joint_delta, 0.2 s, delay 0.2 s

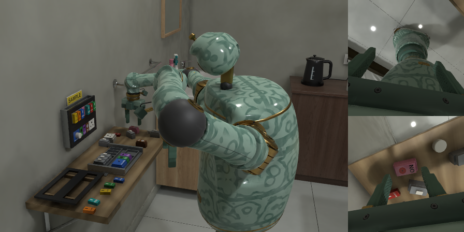R joints 106 94 -106 78 121 -97 -45, 349 -664 909, 1 1 -100, -84 54 0, 57. L joints 134 38 -87 136 -87 106 -115, 278 122 1112, 0 0 -100, 0 -100 0, 110. Torso joints 289. Base. Camera 409 1041 1567, -14 -93 -35, -99 15 2

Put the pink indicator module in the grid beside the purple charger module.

R493497494498491517494500 L500500500500500500500500 B500500500
